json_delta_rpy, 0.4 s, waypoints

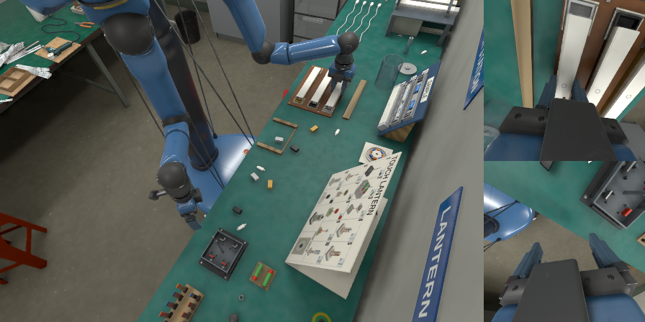R 267 -425 67, 4 -4 -100, 67 -74 5, 94. L 486 330 31, 0 1 -100, -100 0 0, 32. Base. Camera 670 -611 908, -36 42 -83, 86 49 -12

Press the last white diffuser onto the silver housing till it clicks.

{"right": {"position": {"x": 1.4, "y": 0.7, "z": 0.0}, "rotation": {"roll": 0.1, "pitch": 0.0, "yaw": -0.6}}, "left": {"position": {"x": -1.5, "y": -0.1, "z": -7.7}, "rotation": {"roll": -0.2, "pitch": 0.2, "yaw": 0.1}, "grip": 0.23}}
